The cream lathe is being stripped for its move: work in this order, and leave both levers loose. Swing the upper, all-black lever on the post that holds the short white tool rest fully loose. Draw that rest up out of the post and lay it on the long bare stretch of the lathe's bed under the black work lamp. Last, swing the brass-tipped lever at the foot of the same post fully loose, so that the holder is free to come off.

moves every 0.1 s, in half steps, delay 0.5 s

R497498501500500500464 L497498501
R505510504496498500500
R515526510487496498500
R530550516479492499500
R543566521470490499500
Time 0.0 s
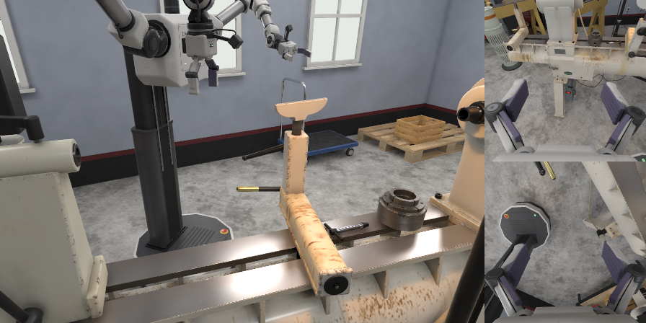C525 R474543450500600500465500406096e400462460 L565540617547526416412511454096e511473714

R550576526465488499500
R553580528463486498500
R555582528463484498500
R553582528463484498500
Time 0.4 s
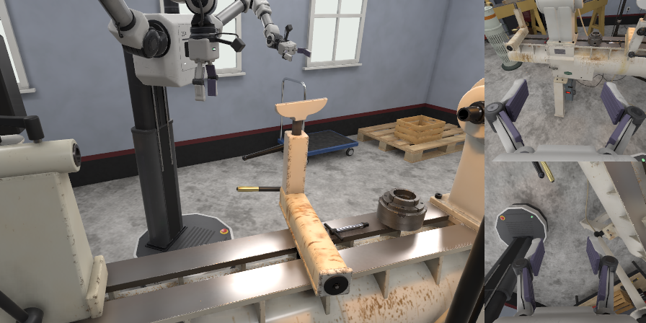C525 R476546451500600495466496406060e402461461 L565540616547526416412511454096e511473714

R552584527466486497500
R552582527466486497492
R544582514473488496500
R533580496481490498500
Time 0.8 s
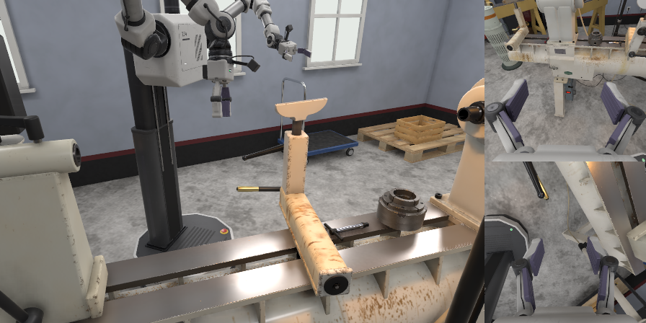C525 R485561455501596473474474407060e426453469 L565540617547526416412511454096e511473713

R517570477490494498500
R506556469
R501542470
R499534475
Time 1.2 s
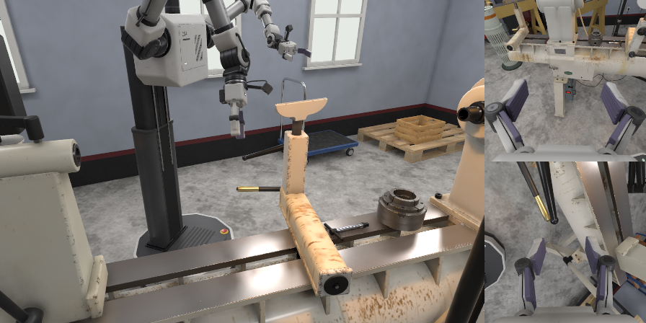C525 R496577460504587451483453414052e459455484 L565540617547526416412511454096e511473714

R501522485
hold
R498500499
hold
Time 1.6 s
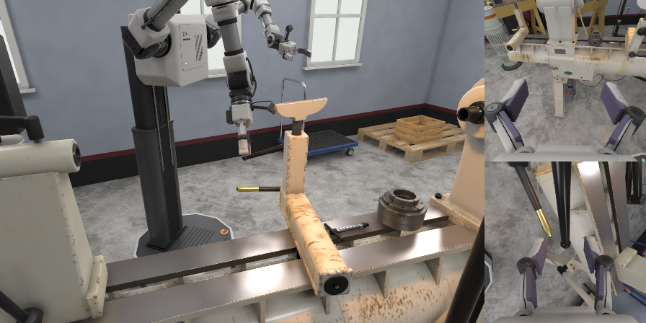C525 R500590456506584446485447416052e473468486 L565540617547526416412511454096e511473714

hold
R496500498 L496498500
hold
R496500498
